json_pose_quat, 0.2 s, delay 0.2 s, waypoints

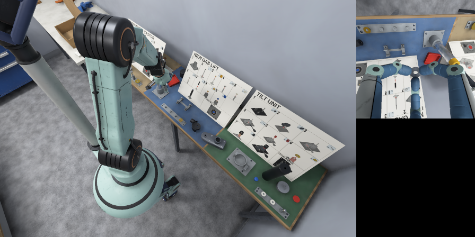R 377 246 214, 28 16 -95, 47 84 28, 18, tips 0 -17 132, 15 8 132, -15 8 132. Base. Camera 19 -291 936, 31 39 -87, 73 -68 -4
{"arm": {"position": [0.377, 0.246, 0.214], "rotation": [0.113, 0.261, 0.951, 0.118], "gripper": 0.018, "thumb": [0.000, -0.017, 0.132], "index": [0.015, 0.008, 0.132], "middle": [-0.015, 0.008, 0.132]}, "base": [0.000, 0.000, 0.000]}

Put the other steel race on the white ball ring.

{"arm": {"position": [0.394, 0.309, 0.286], "rotation": [0.056, 0.262, 0.961, 0.070], "gripper": 0.003, "thumb": [0.000, -0.015, 0.131], "index": [0.009, 0.005, 0.129], "middle": [-0.010, 0.005, 0.129]}}
